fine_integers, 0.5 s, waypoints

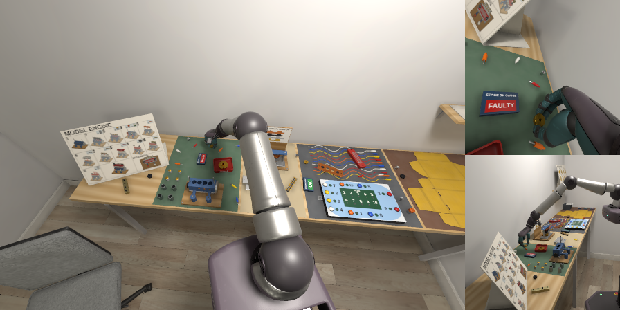R 754 65 60, 0 0 -100, 82 57 0, 16, tips 15 31 124, 24 63 126, 6 61 125, -10 40 61, -21 40 55. Base. Camera 18 135 879, 61 -16 -78, -25 -97 0
75429,6502,6050,-14618,-27791,9,1617,1521,3066,12430,2396,6268,12554,642,6098,12509,-957,3994,6092,-2083,3970,5492,0,0,0

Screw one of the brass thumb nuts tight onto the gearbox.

71118,-1326,13088,-9711,-29905,60,61,1619,4769,11931,2213,5358,12253,558,5300,12212,-957,3994,5792,-2114,4057,5163,-2,-2,-4
